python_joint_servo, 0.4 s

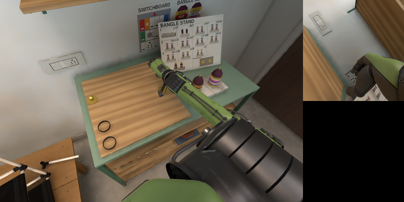R joints -1 44 103 -27 24, 582 -415 111, 62 -32 -71, 78 15 61, 41, tips 15 19 124, 21 75 125, 4 74 125, -12 75 121. Torso joints 656. Base. Head -37 53. Camera 109 -45 623, 48 -36 -80, -60 -80 0
arm.servo_j([-0.021, 0.763, 1.794, -0.472, 0.423])
arm.gripper.move(0.041)
arm.move_thumb(0.015, 0.019, 0.124)
arm.move_index(0.021, 0.075, 0.125)
arm.move_middle(0.004, 0.074, 0.125)
arm.move_ring(-0.012, 0.075, 0.121)
torso.move(0.656)
base.move(0.000, 0.000, 0.000)
head.move(-0.638, 0.927)

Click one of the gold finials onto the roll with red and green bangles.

arm.servo_j([0.191, 0.387, 1.868, -0.860, 0.079])
arm.move_thumb(0.015, 0.018, 0.125)
arm.move_index(0.021, 0.074, 0.126)
